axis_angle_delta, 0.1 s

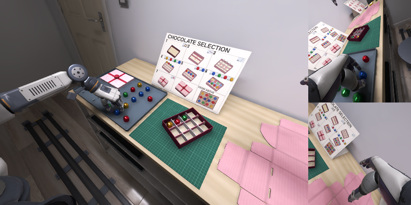R 476 -319 272, 0 0 -100, 100 0 0, 96, tips 15 -12 123, 21 106 124, 4 106 125, -13 107 122, -28 104 102. L 479 305 26, 2 -9 -100, -21 97 -9, 19, tips 15 -23 124, 15 -70 126, 7 -43 74, -10 -40 66, -21 -39 60. Base. Head 15 44. Camera 129 22 482, 69 19 -70, 26 -96 0

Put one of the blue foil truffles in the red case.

left position: 0.0 0.1 0.0; rotation: 0.32 -0.93 0.19 0.1; thumb: 0.0 0.0 0.0; index: 0.0 0.1 0.0; middle: 0.0 0.0 0.0; ring: 0.0 0.0 -0.1; little: 0.0 0.0 0.0
base: 0.0 0.0 0.0
